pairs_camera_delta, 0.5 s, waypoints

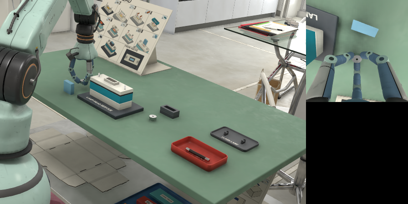R -260 -82 1672, -10 91 40, -54 -39 74, 19, tips 0 -17 146, 15 9 146, -16 9 146. Base. Camera 629, 10 -91 -40

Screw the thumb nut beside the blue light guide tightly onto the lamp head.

position x=+26 y=-56 z=-50 rotation rx=+5.0 ry=-45.8 rz=-20.4 grip=-15 thumb thumb_x=+0 thumb_y=+8 thumb_z=-4 index index_x=-10 index_y=-6 index_z=-5 middle middle_x=+11 middle_y=-6 middle_z=-6 | base forward=+0 left=+0 turn_left=+0.0
